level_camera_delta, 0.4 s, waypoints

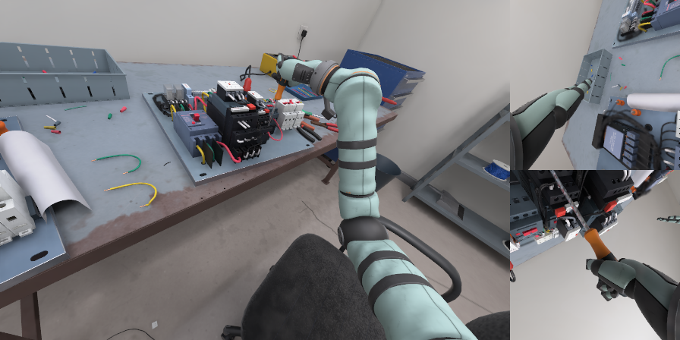R 97 83 517, -14 -12 98, -99 11 -12, 0, tips 42 66 71, 16 36 57, 6 34 57. L -367 83 194, -23 96 -15, 28 -8 -96, 25, tips 47 -87 63, 22 -121 81, 3 -129 86. Base. Head -28 15. Camera 317, 16 65 74, 97 -24 0

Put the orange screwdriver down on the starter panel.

R524507495502557500500t493507494i500502493m500504492 L499501501500500500500t501500500i500500500m500500500 B500500500 E500501
